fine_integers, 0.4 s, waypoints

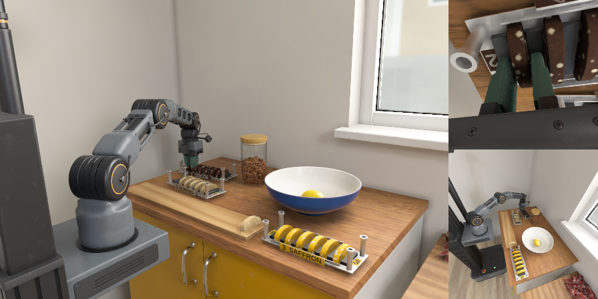R 623 262 937, 0 0 -100, 7 -100 0, 19. Base. Camera -378 -805 1362, 73 64 -24, 65 -76 -3
62289,26175,93684,31356,1174,-40,1941,0,0,0

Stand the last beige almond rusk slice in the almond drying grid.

59056,20740,97684,31372,1170,8,1941,5,0,5
